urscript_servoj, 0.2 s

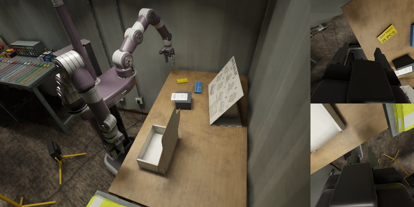R joints 2 43 -9 134 -21 12 19, 379 -216 151, 1 -8 -100, -1 -100 8, 34. L joints 90 53 -3 96 5 36 -18, 70 636 145, 6 -2 -100, 97 -24 6, 80. Torso joints 779. Base. Camera 923 -404 928, -54 50 -67, 76 64 -13
servoj([0.0328, 0.7572, -0.1656, 2.3346, -0.3693, 0.2164, 0.3331]) # right
rq_move(162) # right
servoj([1.5733, 0.9256, -0.0505, 1.6699, 0.0938, 0.6202, -0.3225]) # left
rq_move(37) # left
set_torso([0.779])
set_base([0.000, 0.000, 0.0000])

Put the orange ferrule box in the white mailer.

servoj([0.0364, 0.7586, -0.1657, 2.3334, -0.3678, 0.2162, 0.3279]) # right
servoj([1.5732, 0.9201, -0.0492, 1.6770, 0.0941, 0.6162, -0.3226]) # left
set_base([0.005, 0.054, -0.1164])
